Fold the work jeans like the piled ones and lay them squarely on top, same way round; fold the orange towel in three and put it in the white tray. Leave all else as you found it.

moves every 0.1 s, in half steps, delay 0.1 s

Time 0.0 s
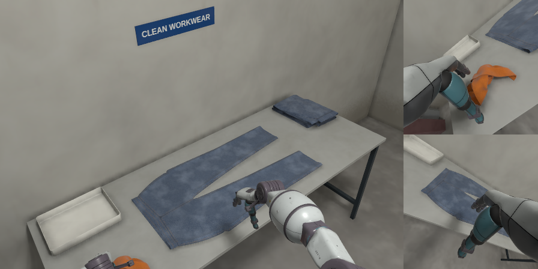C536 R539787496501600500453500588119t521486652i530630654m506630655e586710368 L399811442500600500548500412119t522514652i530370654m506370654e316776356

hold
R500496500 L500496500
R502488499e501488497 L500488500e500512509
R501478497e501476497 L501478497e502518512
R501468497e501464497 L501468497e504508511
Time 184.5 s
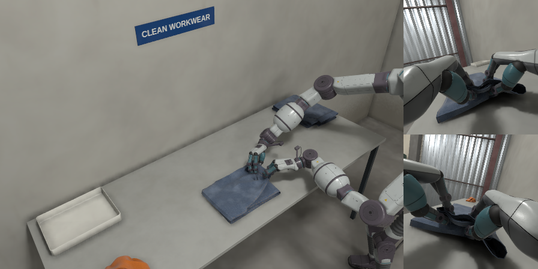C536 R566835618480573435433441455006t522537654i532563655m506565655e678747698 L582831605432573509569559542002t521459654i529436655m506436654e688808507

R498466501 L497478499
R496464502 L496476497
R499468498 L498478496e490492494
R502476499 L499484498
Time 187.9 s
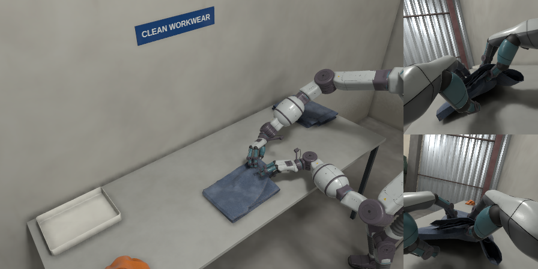C536 R566825617480573435433441455006t522537654i532563655m506565655e679741702 L581835605428569505565565540076t521490654i530394654m506394655e688809509

L493506495498500501500
L490504494
L486502492
L483500486
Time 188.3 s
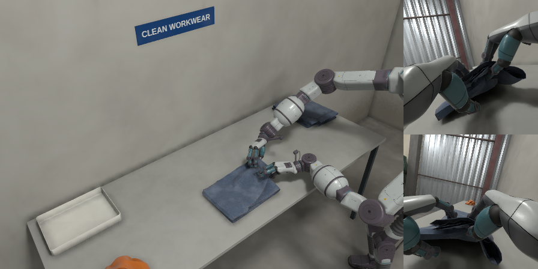C536 R566825617480573435433441455006t522537654i532563655m506565655e679741702 L579836603427569504564565540076t521490654i530394654m506394655e687808509

L483502486
L482502484
L481502485
L481500485
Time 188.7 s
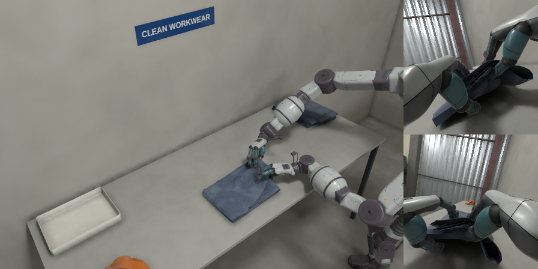C536 R566825617480573435433441455006t522537654i532563655m506565655e679741702 L575836600427569504564565540076t521490654i530394654m506394655e686807507

L482500487
L484500488e490490494
L488500491
L489498492
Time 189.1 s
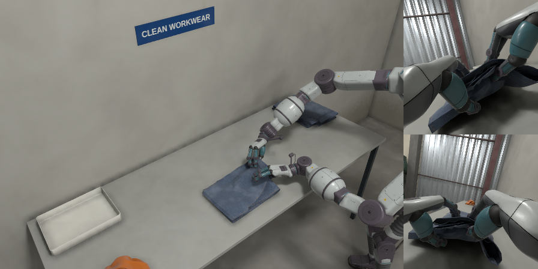C536 R566825617480573435433441455006t522537654i532563655m506565655e679741702 L572837598427569504564565540076t521490654i530394654m506394655e685806506

L493500495
hold
Lt500500499
hold
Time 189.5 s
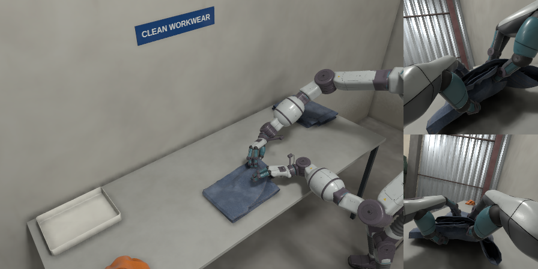C536 R566826617480573435433441455006t522537654i532563655m506565655e679741702 L571836597427569504564565540076t521490654i530394654m506394655e685806506

hold
hold
L501500497t500497500i500502500m500501500
L503500496t500494501i500505501m500505500
L504500495502498499500t500493501i500506501
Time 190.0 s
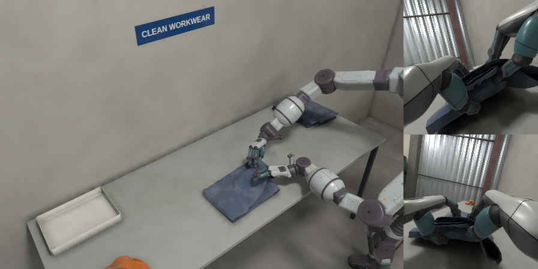C536 R566825617480573435433441455006t522537654i532563655m506565655e679741702 L571836596427569504564565540074t522489653i530395654m506394655e685806506

L505500497i500505500m500505500
L504498498t499496500i500504500m500505500
L504498498501500497500i500505500m500505500
L504496500t499497500i500505500m500505500
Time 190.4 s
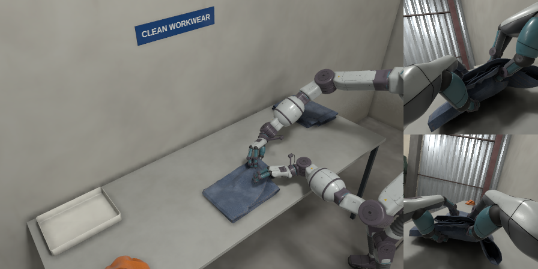C536 R566825617480573435433441455006t522537654i532563655m506565655e679741702 L572836596428569504565564541060t522483653i530402655m506402655e685806505

L506496499t500496500i500506500m500505500
L506494499502498499500t500496500i500506500m500505500
L504490500t500496500i500506500m500505500
L505488502501500497500t500496500i500506500m500505500
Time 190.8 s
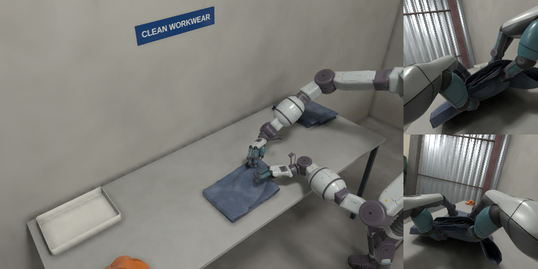C536 R566825617480573435433441455006t522537654i532563655m506565655e679741702 L572835596429570505565563542051t522480654i530409655m506408655e686806505

L505490502501500497500t500495500i500506500m500505500
L505490502t500495500i500506500m500505500
L505488502t500495500i500506500m500505500
L505488502501500497500t500494500i500506500m500505500
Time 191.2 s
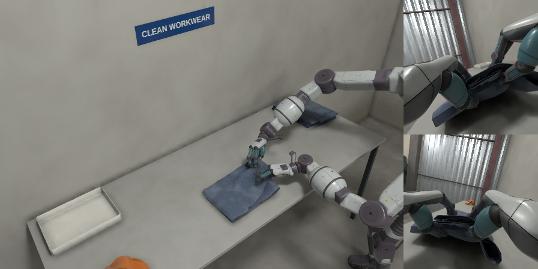C536 R566825617480573435433441455006t522537654i532563655m506565655e679741702 L574833596430571505566562543038t522475654i530418655m506415655e686806504

L504490503501498497500t500494500i500506500m500505500
L504490503501498497500t500493500i500506500m500505500
L504490503t500493500i500507500m500505500
L505490502502500499500t500493500i500507500m500505500
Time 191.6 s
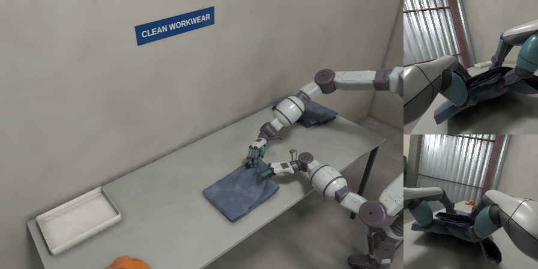C536 R566825617480573435433441455006t522537654i532563655m506565655e679741702 L574831596431572505566561544027t521470654i530424655m506420655e686806505

L505490502502500499500t500492499i500507499m500506499e495496498
L505490502t500492499i500508499m500506500
L505490504501498497500t500492499i500507499m500505500
L505492504t501497499i500507499m500505500
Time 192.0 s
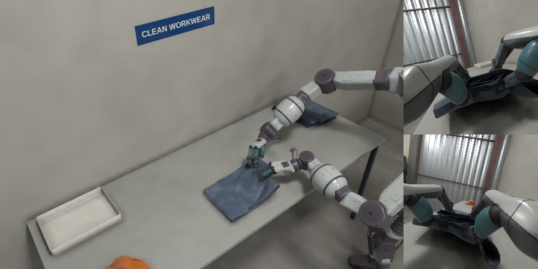C536 R566825617480573435433441455006t522537654i532563655m506565655e679741702 L575830597432573505567560545015t521464654i530431656m506427655e685806505

L505490504502500499500i500507499m500506499
L506492503502500499500i500503499m500506499
Lm500506499
L506496503m500506499
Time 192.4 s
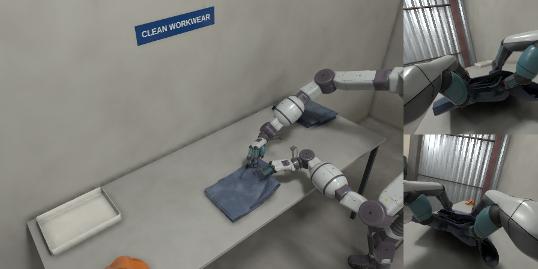C536 R566825617480573435433441455006t522537654i532563655m506565655e679741702 L576828598432573505567559545014t521467654i530433656m506431655e686806505

Lm500506499
Lm500507499
Lt501486497i499508497m500504498
Lt502477494i499514495m501506496
Lt503470491i499518493m501508495
